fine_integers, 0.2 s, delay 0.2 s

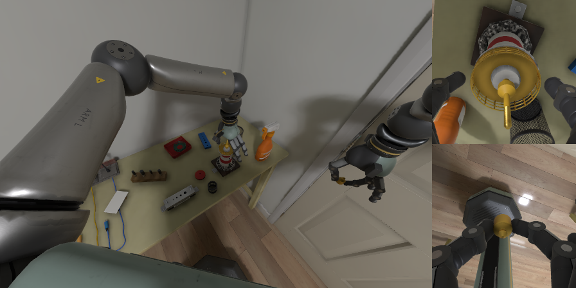R 433 -340 234, 0 0 -100, -37 -93 0, 13, tips 0 -18 145, 23 78 146, 0 13 145, -23 77 145. L 593 43 145, 0 0 -100, 54 84 0, 83, tips 0 53 145, 23 -91 139, 0 -48 146, -23 -92 137. Base. Head 10 46. Camera 135 12 641, 68 12 -72, 17 -98 0
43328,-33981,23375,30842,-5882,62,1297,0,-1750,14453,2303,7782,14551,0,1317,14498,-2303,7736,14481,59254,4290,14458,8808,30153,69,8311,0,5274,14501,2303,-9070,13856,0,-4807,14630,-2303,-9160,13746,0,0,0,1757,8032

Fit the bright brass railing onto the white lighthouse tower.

43347,-33996,23369,30828,-5879,70,0,0,-202,13825,2303,7839,14473,0,-983,13398,-2303,7742,14475,59297,4298,16629,8806,30153,71,9166,0,5644,14492,2303,-9994,13177,0,-5307,14630,-2303,-10248,12922,-10,8,0,1737,8023
